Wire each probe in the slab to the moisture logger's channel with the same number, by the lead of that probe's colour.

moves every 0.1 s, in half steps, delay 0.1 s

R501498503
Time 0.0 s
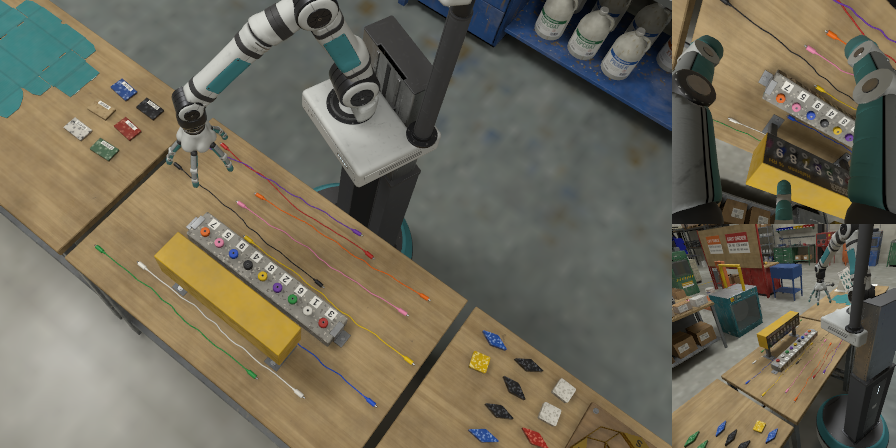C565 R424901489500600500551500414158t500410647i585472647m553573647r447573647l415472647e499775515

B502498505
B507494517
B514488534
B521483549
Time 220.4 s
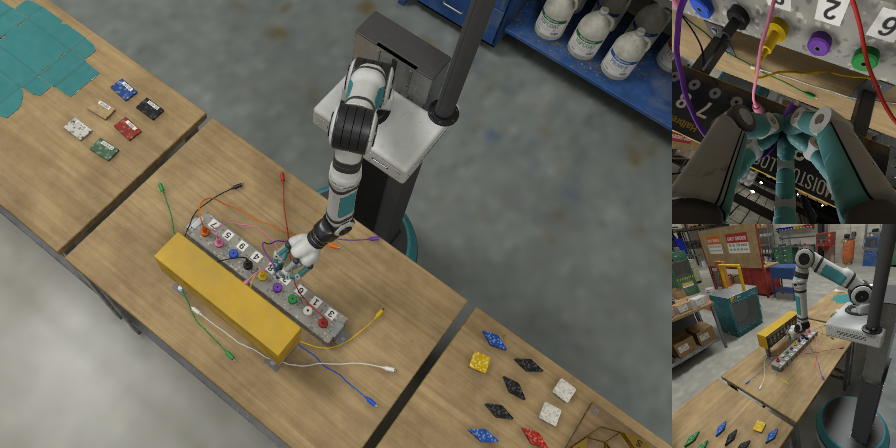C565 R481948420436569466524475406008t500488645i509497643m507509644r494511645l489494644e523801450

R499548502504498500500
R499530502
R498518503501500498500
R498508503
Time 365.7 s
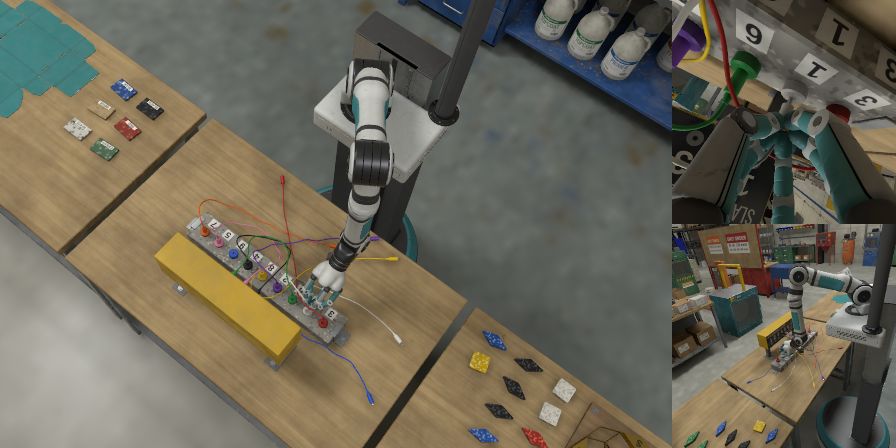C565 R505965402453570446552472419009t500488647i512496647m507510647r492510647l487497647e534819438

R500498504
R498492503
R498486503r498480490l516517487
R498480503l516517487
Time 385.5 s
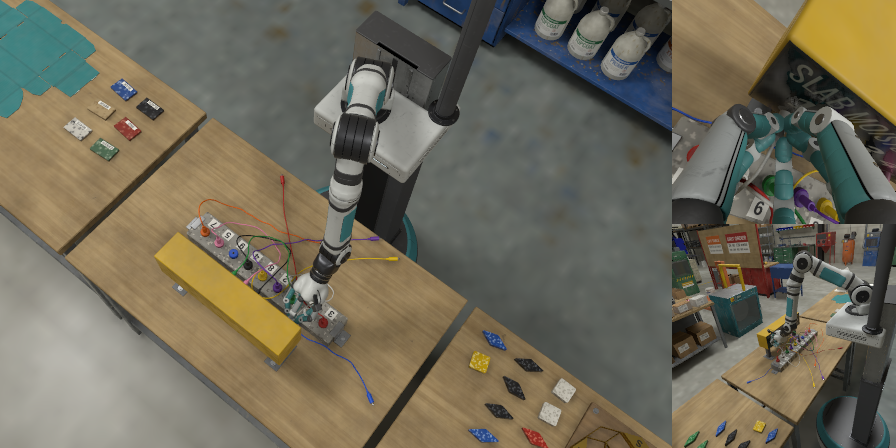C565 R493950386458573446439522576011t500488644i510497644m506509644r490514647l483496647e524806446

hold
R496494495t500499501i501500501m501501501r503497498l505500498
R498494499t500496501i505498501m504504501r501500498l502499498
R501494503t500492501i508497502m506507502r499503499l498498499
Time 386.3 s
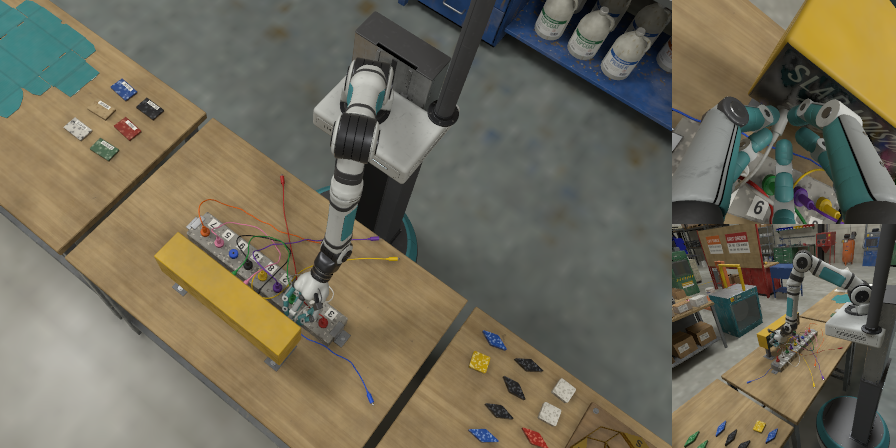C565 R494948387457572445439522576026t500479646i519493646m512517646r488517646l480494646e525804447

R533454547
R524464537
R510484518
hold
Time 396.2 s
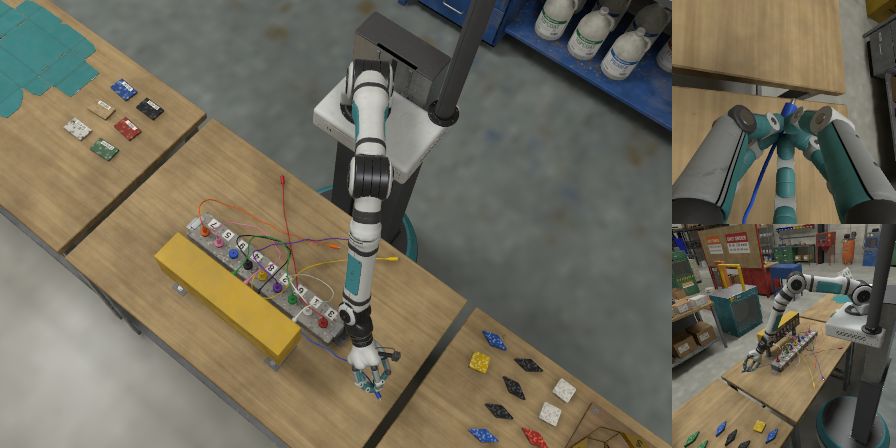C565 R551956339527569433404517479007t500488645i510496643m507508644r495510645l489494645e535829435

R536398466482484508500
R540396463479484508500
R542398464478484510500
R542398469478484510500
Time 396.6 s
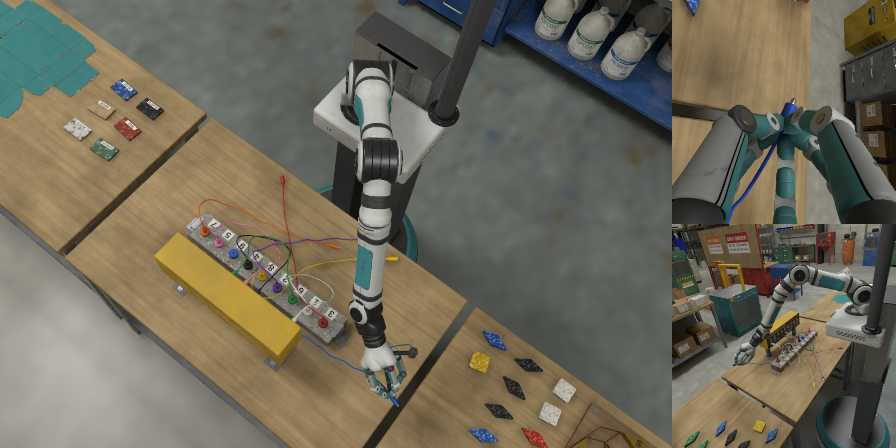C565 R559935331531561427406507467007t500488645i510496643m507508644r495510645l489494645e539817439

R548398477479484508500
R554400487481484509500
R563406502482482510500
R570412518482480510500
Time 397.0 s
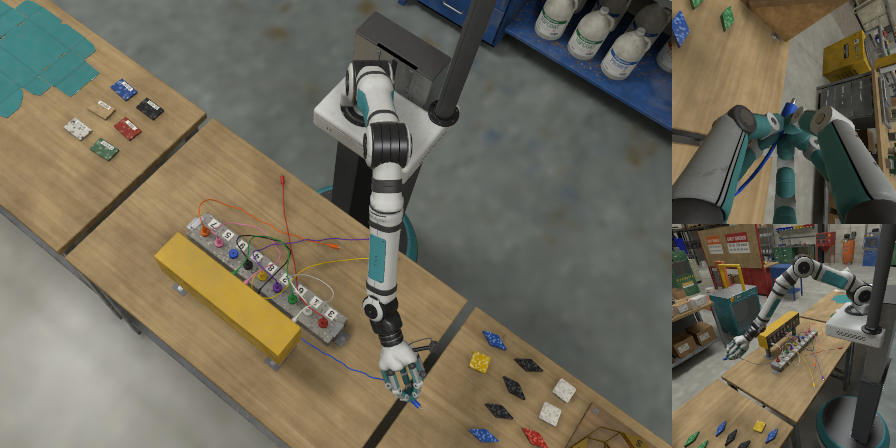C565 R570914326535552422411494455007t500488645i510496643m507508644r495510645l489494645e543807444

R575424537484478511500
R578436553488478512500
R580450565491478511500
R579462574493476512500
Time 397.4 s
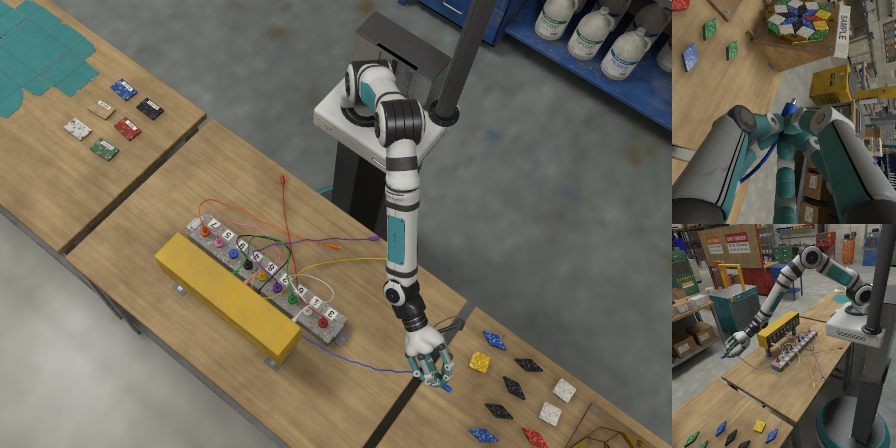C565 R586899334543548424420482443007t500488645i510496643m507508644r495510645l489494645e548797452

R577472582492476514500
R575476586492476514500
R574482587495474513500
R573486589495474513500
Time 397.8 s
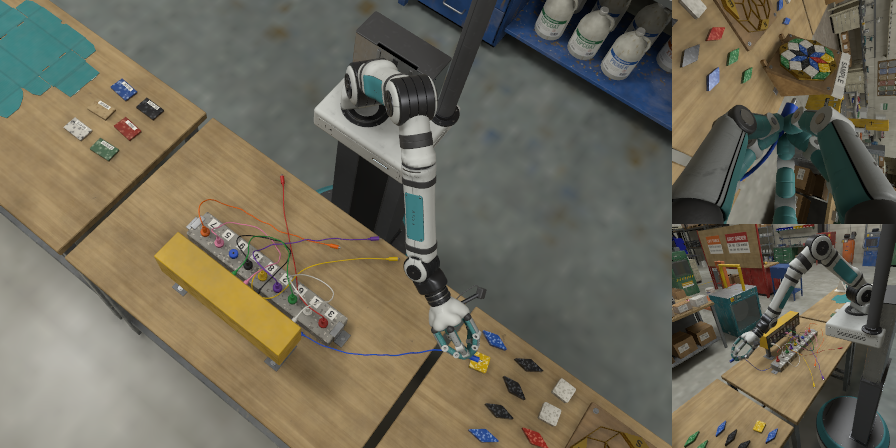C565 R603893351551548429433471432007t500488645i510496643m507508644r495510645l489494645e553788461

R572490591493474512500
R571494593491472511500
R568496593490472513500
R568498593490472513500
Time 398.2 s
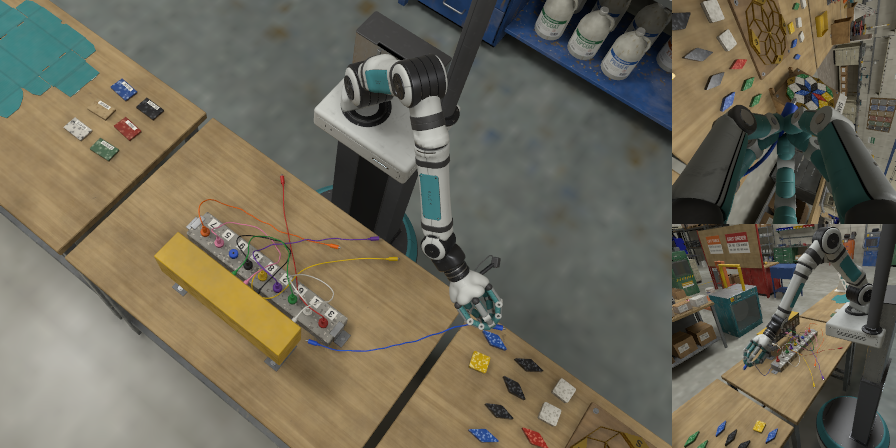C565 R619892370560550437450461422007t500488645i510496643m507508644r495510645l489494645e557782469

R568500593490470513500
R565502594490470513500
R565502594488470512500
R564504596489468510500
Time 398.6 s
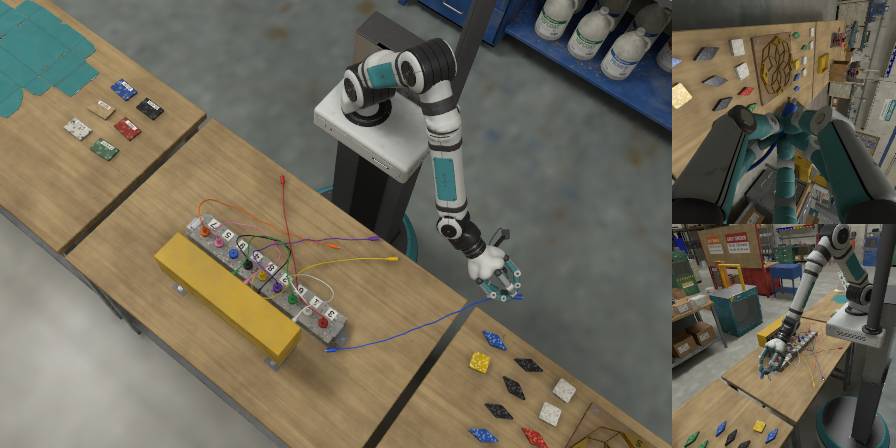C565 R633892390567552446472451417007t500488645i510496643m507508644r495510645l489494645e562778477

R564504596488468509500
R563504595485468510500
R562506596485468510500
R562504596486466508500
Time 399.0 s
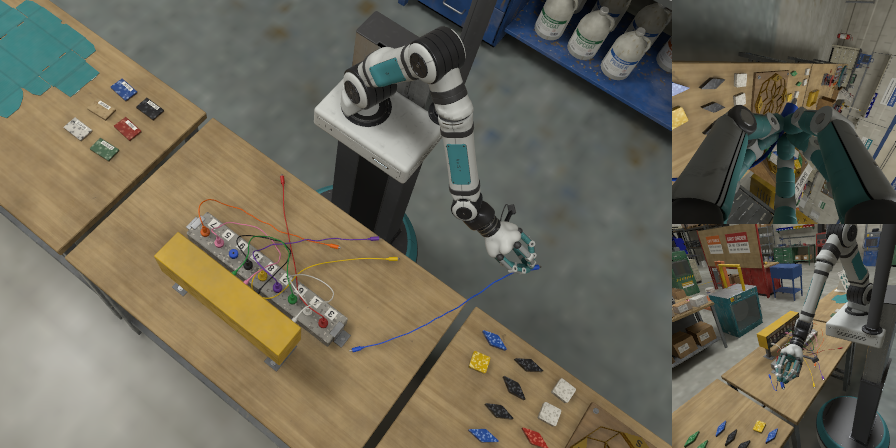C565 R648894410574552457495441419007t500488645i510496643m507508644r495510645l489494645e566776483

R562504596484466507500
R560504595483466506500
R559504597483466506500
R555504600483466506500
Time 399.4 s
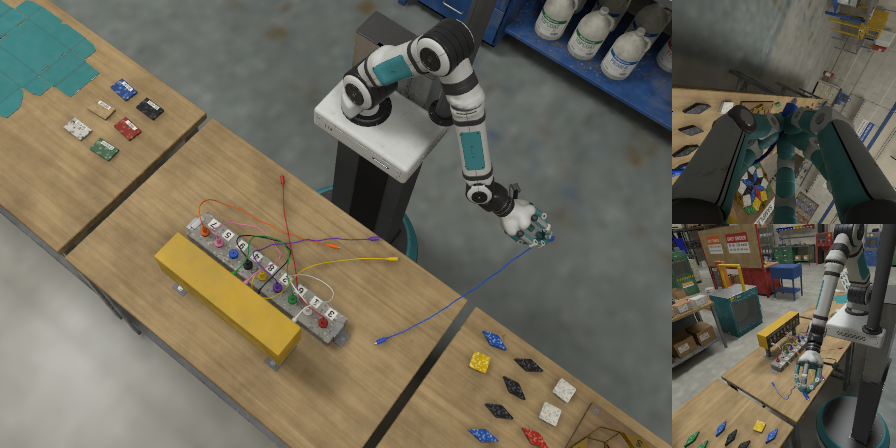C565 R661895431580552470517433428007t500488645i510496643m507508644r495510645l489494645e571776488

R550504601482466503500
R544504602482466503500
R529506605482466503500
R503510602483470506500
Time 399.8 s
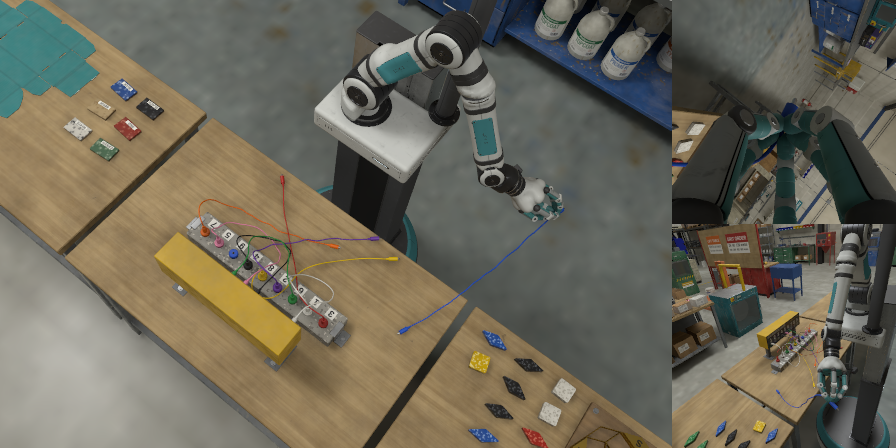C565 R672896453584552483536425445007t500488645i510496643m507508644r495510645l489494645e576776493

R454516566485480510500
R415520522487492511500
R404524474488502509500
R415528439486508508500
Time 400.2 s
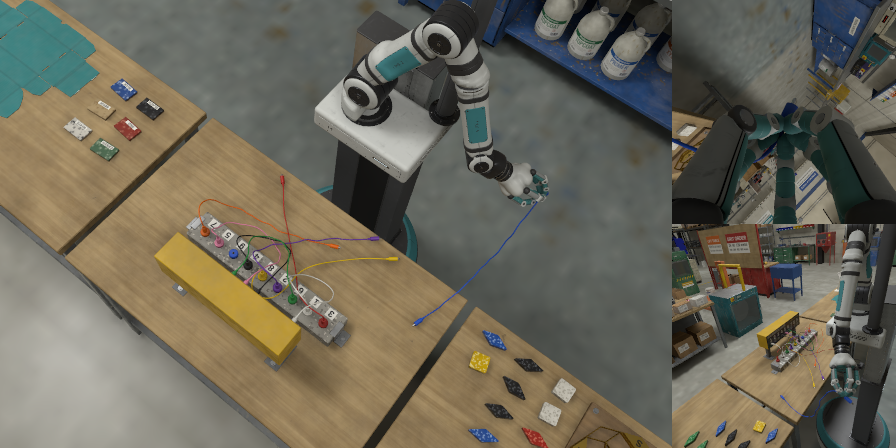C565 R662900464582556487547422458007t500488645i510496643m507508644r495510645l489494645e574774498

R428528418486510508500
R431526413485512510500
R429522412483514509500
R425518414483514509500
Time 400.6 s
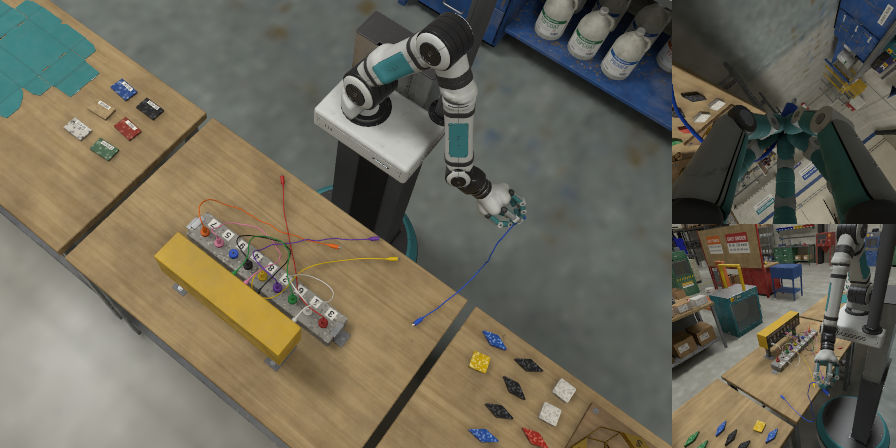C565 R646906447577559475549421463007t500488645i510496643m507508644r495510645l489494645e571775491

R420518418483514509500
R418516422483512509500
R416514425485514510500
R414514429485514510500
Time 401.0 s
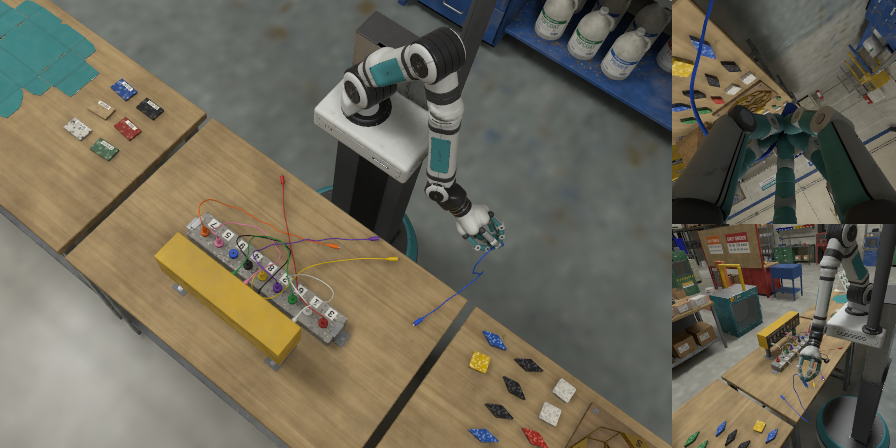C565 R629910429570559461550420468007t500488645i510496643m507508644r495510645l489494645e566777482

R409514433485514510500
R407512436484514511500
R404510439486514512500
R402510445486514512500
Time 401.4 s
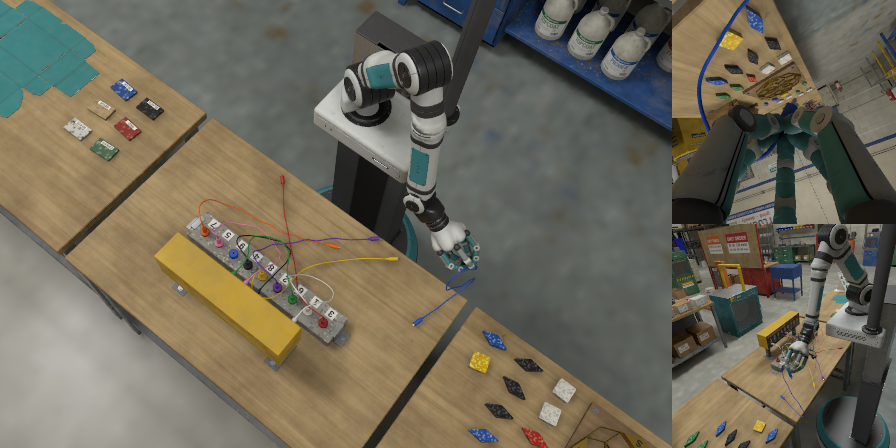C565 R610913414561560448553420472007t500488645i510496643m507508644r495510645l489494645e560779475

R399510450487514514500
R404510458487514514500
R438504475
R478500494498504503500
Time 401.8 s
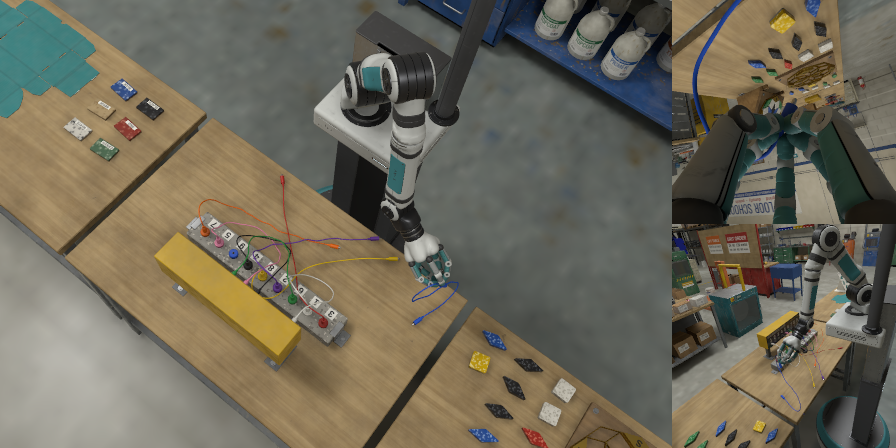C565 R589916403551560438558423473007t500488645i510496643m507508644r495510645l489494645e552780470

hold
R502498504
hold
R471500494496504502500
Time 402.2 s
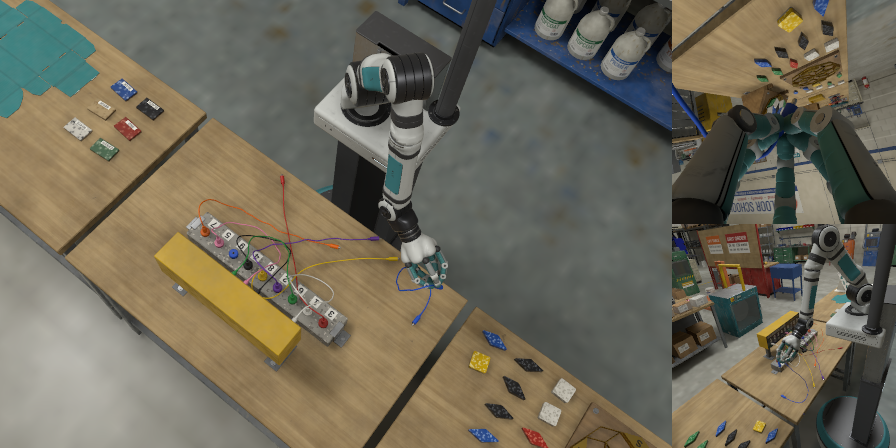C565 R588916403550560437558423473007t500488645i510496643m507508644r495510645l489494645e551780469

R429504479492510509500
R398508473490514513500
R388510474491514516500
R387510480493514517500
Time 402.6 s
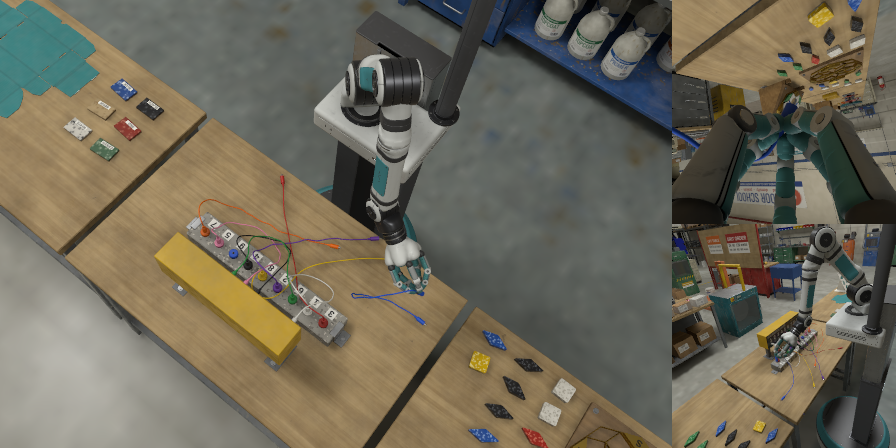C565 R573917398541560431561426473007t500488645i510496643m507508644r495510645l489494645e545781467

R387510483493516517500
R388508490493516517500
R387508494493516517500
R388508501495516516500
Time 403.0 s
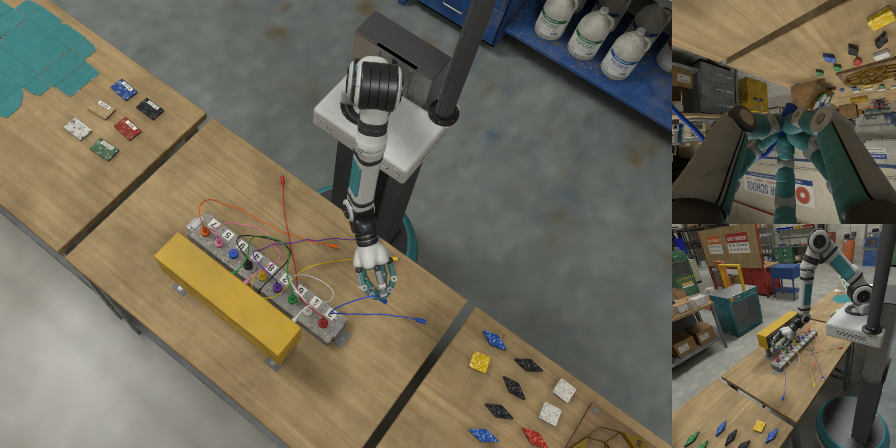C565 R548920394527560424567432470007t500488645i510496643m507508644r495510645l489494645e535783465

R387510508495516516500
R388510513497516517500
R388510518497516517500
R389508523498516515500
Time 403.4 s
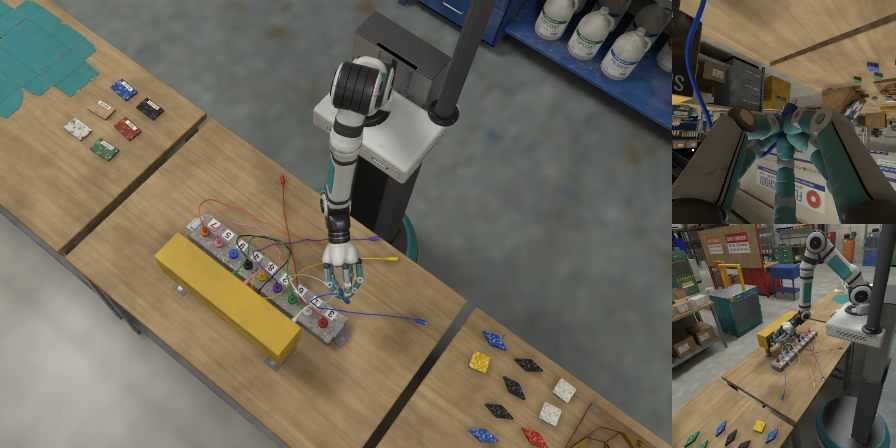C565 R524922395511560421571439464007t500488645i510496643m507508644r495510645l489494645e524785465

R391510529500518516500
R392512534500518516500
R394512538503516515500
R397512546503516515500
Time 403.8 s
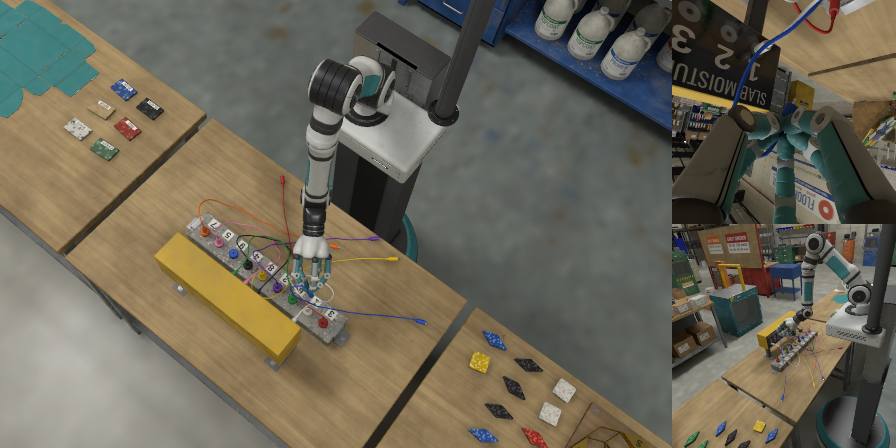C565 R500925401495560420572447456007t500488645i510496643m507508644r495510645l489494645e512787467

R400514552504518514500
R403518559504520514500
R405518560505518512500
R409520567507518511500
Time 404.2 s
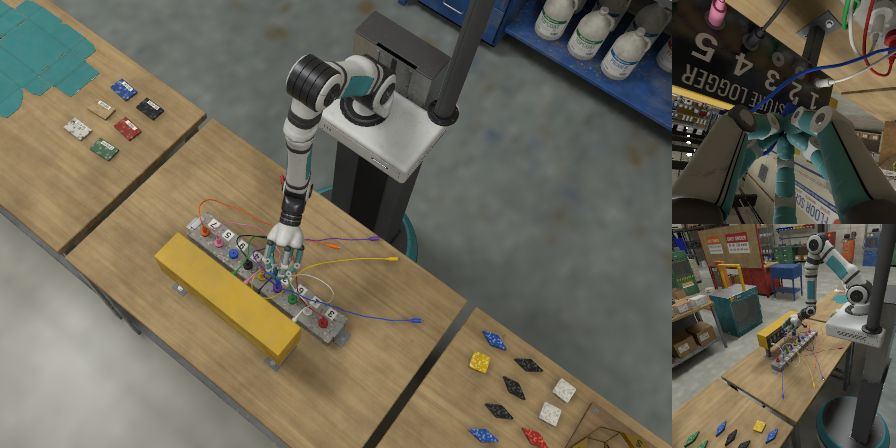C565 R478929412479561423571456445007t500488645i510496643m507508644r495510645l489494645e501789471

R414520572507518511500
R419518578507520511500
R425514584507520509500
R431510590507520509500
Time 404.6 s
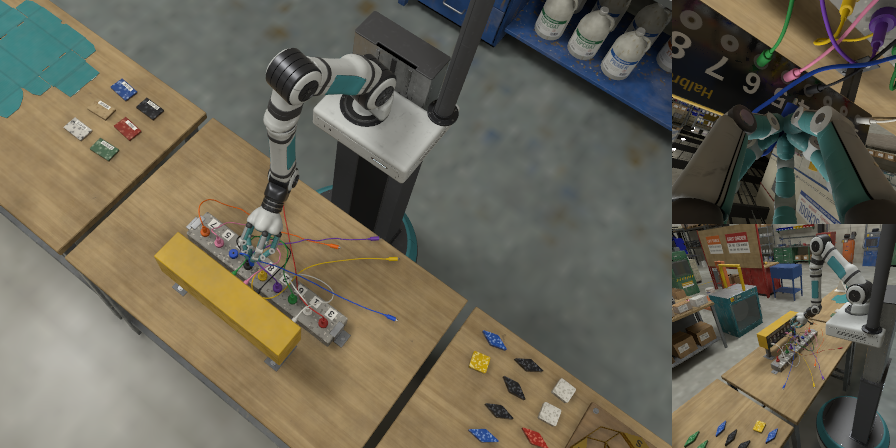C565 R460933428465563430566464434007t500488645i510496643m507508644r495510645l489494645e490792477

R435510594508520507500
R448530581509516505500
R462560557511510502500
R477576528510504499500
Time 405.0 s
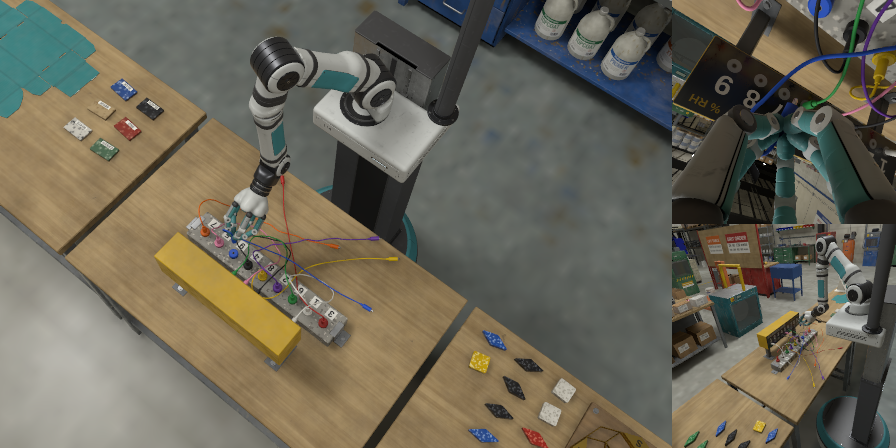C565 R447938446454565439559470425007t500488645i510496643m507508644r495510645l489494645e480795486

R488570509508500498500
R497554501
R502538501501500498500
R502528501501500498500
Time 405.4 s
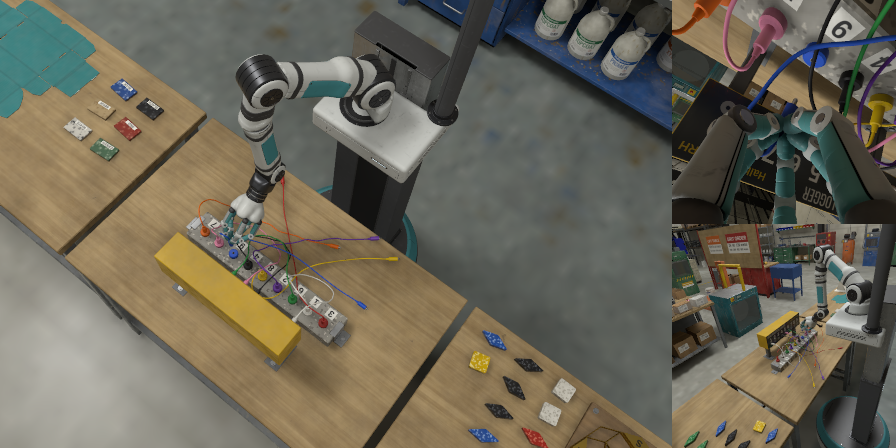C565 R444953448455568442558473423007t500488645i510496643m507508644r495510645l489494645e472807484

R500524500501500498500
R501522498501500498500
R500518500501500498500
R500510500
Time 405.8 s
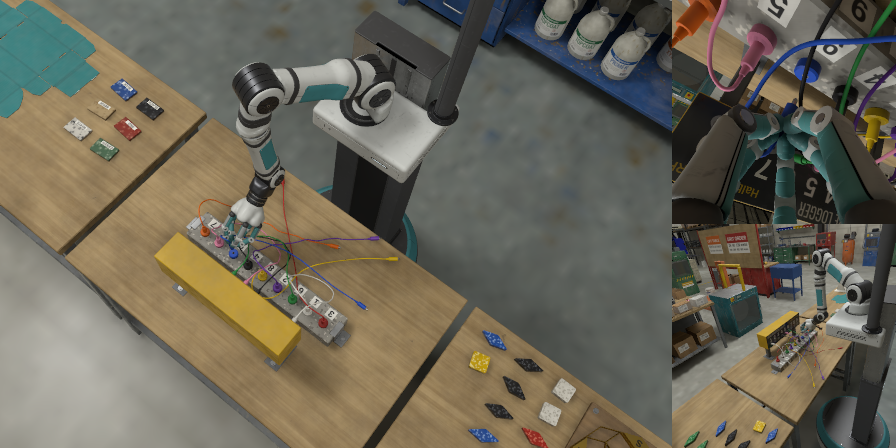C565 R444958447456569442558473423007t500488645i510496643m507508644r495510645l489494645e469812482

hold
R502500501
hold
hold
hold
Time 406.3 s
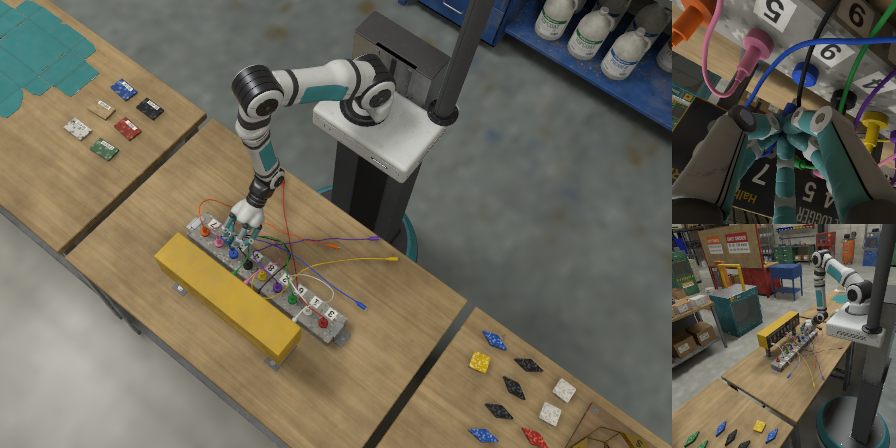C565 R444959447456569443558473423007t500488645i510496643m507508644r495510645l489494645e469814482

R501506503501500503500
R502514504500500504500
R502520504500500504500
R501518503
R502514501
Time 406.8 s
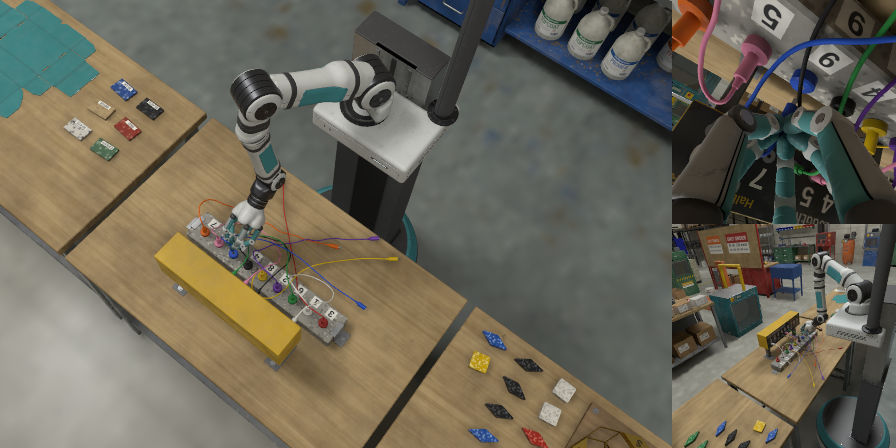C565 R444962447455568443558474423007t500488645i510496643m507508644r495510645l489494645e468817481

R502512501
R501510503
R501508503
R501506503
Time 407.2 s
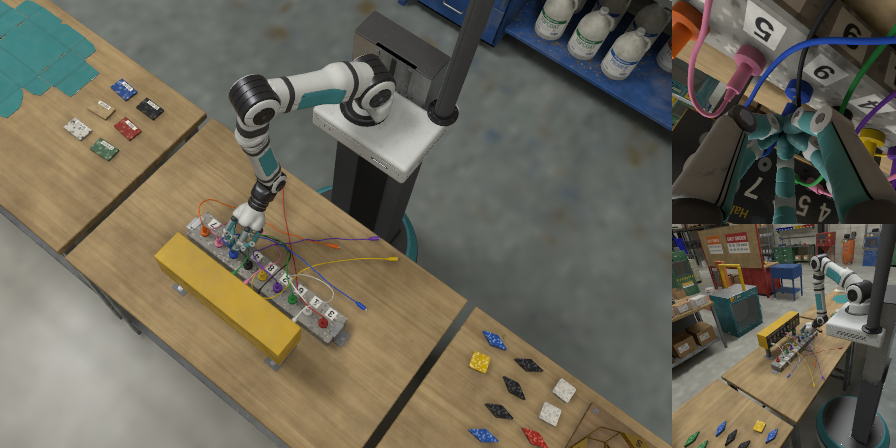C565 R444965447455568443558474423007t500488645i510496643m507508644r495510645l489494645e467821480

R502506504
hold
hold
hold
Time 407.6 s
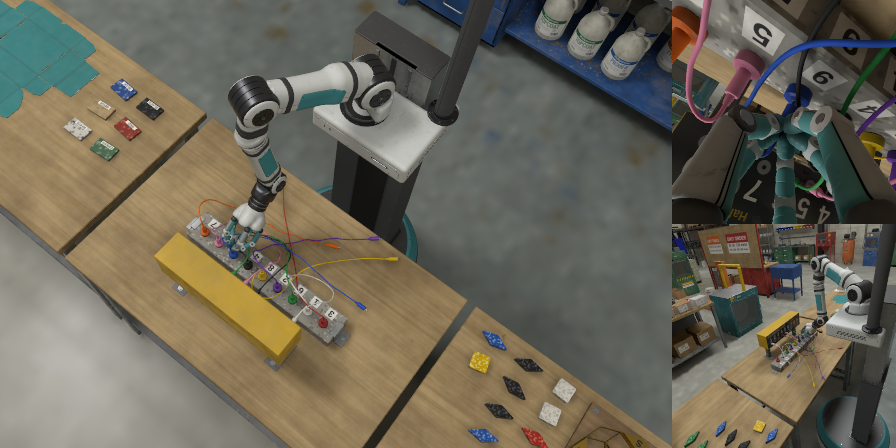C565 R444966448455568443558474423007t500489645i510496643m507508644r494510646l489494645e466822480

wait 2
R503506502
R505508503
R505508503
hold
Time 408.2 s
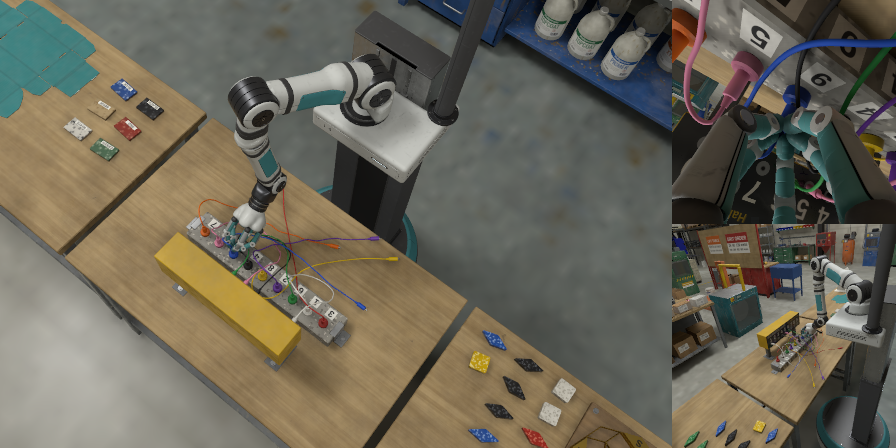C565 R445967448454568443558474423007t500489645i510496643m506508644r494511646l489494645e466823480

Ri496502498
R501498503500500500500
hold
hold
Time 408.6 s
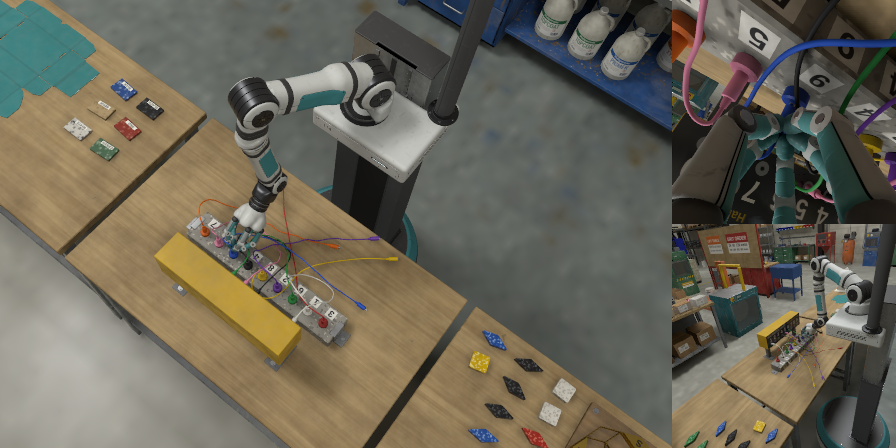C565 R445967448454568443559474423007t500489645i510497643m506508644r494511646l488494645e466823480

R502500501
hold
hold
R502508501
R504514500
